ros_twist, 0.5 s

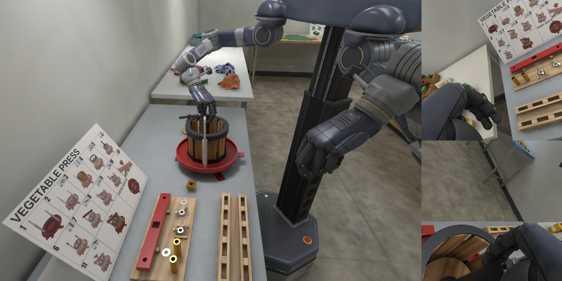R 391 -151 225, 4 9 -100, -25 97 8, 20, tips 16 29 124, 24 63 125, 7 65 125, -10 43 56, -22 42 51. L 398 378 362, 0 0 -100, -97 26 0, 23, tips 15 -28 124, 24 -66 126, 7 -66 125, -10 -40 66, -21 -39 60. Base. Camera 755 598 666, -38 -74 -55, -89 45 1

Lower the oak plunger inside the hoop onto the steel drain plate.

right_twist: {linear: {x: -0.008, y: -0.011, z: 0.003}, angular: {x: 0.00, y: 0.00, z: 0.00}}
right_gripper: {position: 0.005}
right_thumb: {thumb_x: 0.000, thumb_y: 0.000, thumb_z: 0.000}
right_index: {index_x: 0.000, index_y: 0.000, index_z: 0.000}
right_middle: {middle_x: 0.000, middle_y: 0.000, middle_z: 0.000}
right_ring: {ring_x: 0.000, ring_y: 0.000, ring_z: 0.000}
right_little: {little_x: 0.000, little_y: 0.000, little_z: 0.000}
left_twist: {linear: {x: 0.000, y: 0.000, z: 0.000}, angular: {x: 0.00, y: 0.00, z: 0.00}}
left_gripper: {position: 0.023}
left_thumb: {thumb_x: 0.000, thumb_y: 0.000, thumb_z: 0.000}
left_index: {index_x: 0.000, index_y: 0.000, index_z: 0.000}
left_middle: {middle_x: 0.000, middle_y: 0.000, middle_z: 0.000}
left_ring: {ring_x: 0.000, ring_y: 0.000, ring_z: 0.000}
left_little: {little_x: 0.000, little_y: 0.000, little_z: 0.000}
cmd_vel: {linear: {x: 0.000, y: 0.000}, angular: {z: 0.000}}
